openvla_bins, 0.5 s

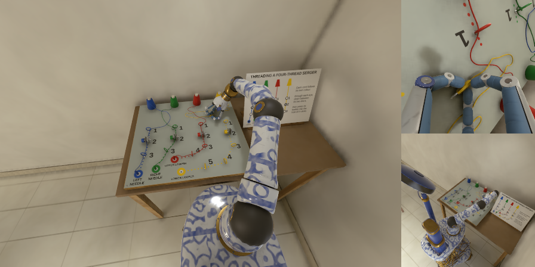R 59 -111 908, -53 60 60, -58 -77 26, 14, tips 0 -16 132, 12 7 132, -14 8 132. Base. Head -6 51. Camera 1426, 0 -62 -78

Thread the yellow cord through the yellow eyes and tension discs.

128 127 127 128 129 128 37 128 127 129 129 129 128 128 128 128 128 128 128 128 128
